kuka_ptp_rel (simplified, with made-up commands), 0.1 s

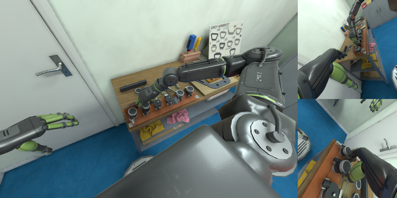R joints 98 70 -116 127 89 -35 -31, 377 -186 78, 21 -3 -98, 17 99 1, 42, tips 15 19 124, 23 75 125, 6 76 125, -10 43 56, -22 42 51. L joints 55 84 -52 134 114 -44 -30, 335 170 196, 10 -29 -95, -33 89 -31, 96, tips 15 12 123, 21 -106 124, 4 -106 125, -13 -107 122, -28 -104 102. Torso joints 408. Base. Head -30 52. Camera 87 -37 550, 53 -31 -79, -50 -87 0

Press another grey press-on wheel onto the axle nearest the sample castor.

R: PTP_REL {A1 -0.17, A2 0.08, A3 -0.10, A4 -0.11, A5 -0.03, A6 0.16, A7 -0.24}
R: GRIP(26.4)
